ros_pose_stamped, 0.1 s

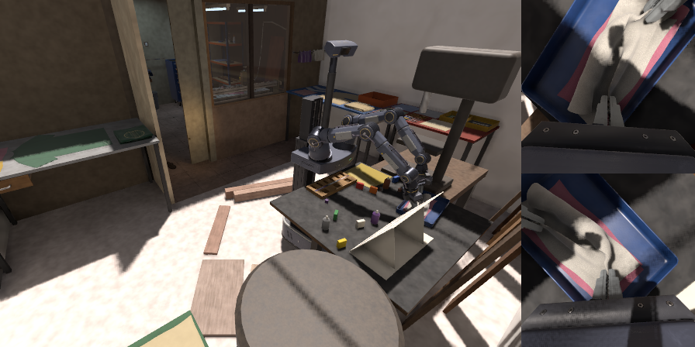R 700 -104 840, 29 25 -92, 79 -60 9, 2. L 666 52 835, 24 -17 -96, -83 -54 -12, 2. Base. Camera 989 -1538 1759, -64 58 -51, 67 74 0
right_pose: {position: {x: 0.6997, y: -0.1039, z: 0.8398}, orientation: {x: -0.874, y: -0.444, z: -0.191, w: 0.048}}
right_gripper: {position: 0.0024}
left_pose: {position: {x: 0.6663, y: 0.0521, z: 0.8350}, orientation: {x: 0.866, y: -0.478, z: 0.149, w: 0.014}}
left_gripper: {position: 0.0022}
base: {forward: 0.0000, left: 0.0000, turn_left: 0.000}

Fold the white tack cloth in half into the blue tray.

right_pose: {position: {x: 0.6997, y: -0.1041, z: 0.8397}, orientation: {x: -0.874, y: -0.444, z: -0.191, w: 0.048}}
right_gripper: {position: 0.0016}
left_pose: {position: {x: 0.6664, y: 0.0525, z: 0.8347}, orientation: {x: 0.865, y: -0.478, z: 0.149, w: 0.014}}
left_gripper: {position: 0.0000}
base: {forward: -0.0001, left: -0.0001, turn_left: 0.000}
